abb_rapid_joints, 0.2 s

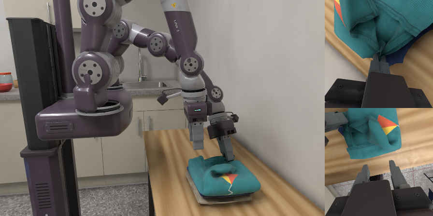R joints 10 8 28 127 10 13 -15, 331 -230 171, 8 3 -100, -10 -99 -3, 50. L joints -31 36 61 43 47 25 -172, 472 -145 69, 14 -45 -88, -25 85 -47, 5. Torso joints 734. Base. Camera 149 -835 421, 13 96 -23, 99 -14 -1
T_ROB_R: MoveAbsJ [10.3,8.0,27.9,127.1,10.3,12.9,-14.5], vmax, fine, tool0;
T_ROB_R: g_MoveTo 49.7;
T_ROB_L: MoveAbsJ [-31.5,35.8,61.1,43.4,46.7,25.4,-172.2], vmax, fine, tool0;
T_ROB_L: g_MoveTo 4.6;
Set_torso [734.3];
Set_base [0.0,0.0,0.0];

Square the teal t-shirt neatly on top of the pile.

T_ROB_R: MoveAbsJ [10.7,9.8,27.5,124.6,8.9,14.1,-17.5], vmax, fine, tool0;
T_ROB_R: g_MoveTo 49.8;
T_ROB_L: MoveAbsJ [-31.5,35.8,61.1,43.3,46.9,25.4,-172.3], vmax, fine, tool0;
T_ROB_L: g_MoveTo 0.0;
Set_base [0.0,-0.2,0.0];
